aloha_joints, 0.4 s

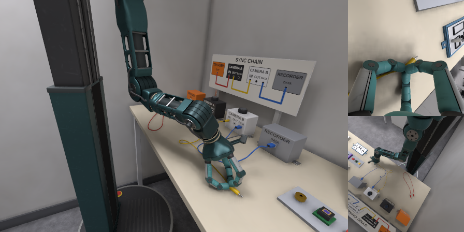R joints 55 4 89 33 -77 53, 368 -332 7, 27 -53 -80, -58 -76 30, 3, tips 0 -10 137, 6 3 134, -10 6 137. Torso joints 740. Base. Camera 129 -652 377, 16 91 -38, 99 -16 4
[0.960, 0.069, 1.548, 0.569, -1.337, 0.928, 0.02, 0.000, -0.010, 0.137, 0.006, 0.003, 0.134, -0.010, 0.006, 0.137, 0.740, 0.000, 0.000, 0.000]

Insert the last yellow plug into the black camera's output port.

[0.961, 0.065, 1.651, 0.561, -1.419, 0.980, 0.00, 0.000, -0.006, 0.134, 0.005, 0.003, 0.134, -0.004, 0.003, 0.133, 0.740, 0.000, 0.000, 0.000]
